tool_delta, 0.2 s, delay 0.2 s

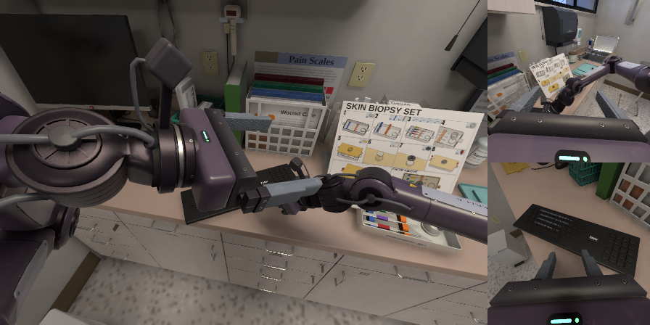R 86 524 368, -55 69 47, 65 0 76, 50. L 50 183 197, 88 29 37, 38 5 -92, 110. Base. Head -3 46. Camera 625, 0 72 69, 100 0 0

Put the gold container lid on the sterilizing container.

R500501500500500500500 L500499501 B527586478 E500500
